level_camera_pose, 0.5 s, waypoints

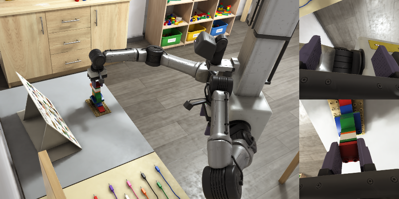R -179 1020 1305, 0 100 0, -85 0 -52, 30. L 308 755 790, -1 100 -1, -3 1 100, 94. Base. Camera 1182, 7 64 76, 99 -11 0
R455755576500600500415500448030 L577689447499600499497501600094 B500500500

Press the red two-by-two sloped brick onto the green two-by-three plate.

R455756576500600500415500448041
